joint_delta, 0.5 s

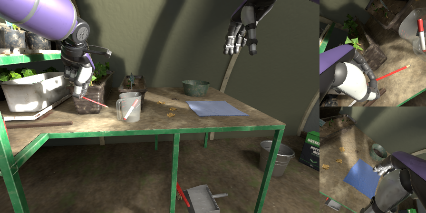R joints 54 7 -45 93 16 -100 46, 843 -39 388, 0 0 -100, 100 0 0, 168, tips 26 -18 216, 37 182 218, 7 183 219, -22 184 213, -49 181 180. L joints 56 54 -68 72 41 -48 28, 909 703 156, 1 26 -96, -100 -3 -2, 0, tips 29 -72 195, 32 -95 197, 12 -79 110, -18 -75 98, -39 -74 89. Torso joints 644. Camera 79 422 377, 94 -12 -31, -12 -99 2

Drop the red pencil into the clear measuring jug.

R499500500500500501500500 L588464468556440369456500t501493497i501506497m500500500r500500500l501501500
